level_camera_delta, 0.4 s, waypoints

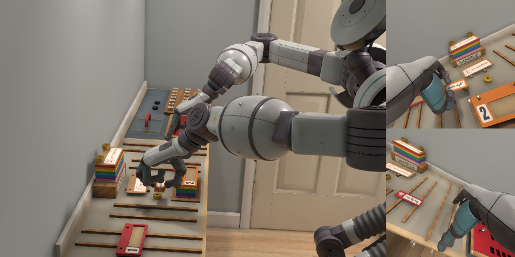R 8 631 1606, 0 99 -14, -100 1 5, 84, tips 21 -14 152, 21 128 153, 8 55 93. L -64 622 1197, -1 99 14, 100 1 2, 10, tips 24 -36 133, 26 -78 135, 9 -55 84. Base. Camera 681, 2 35 94, 100 -4 0

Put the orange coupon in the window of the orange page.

R500501500500500500499t500500500i500502500m500500500 L557487577502506499490t500497499i500503499m500499497
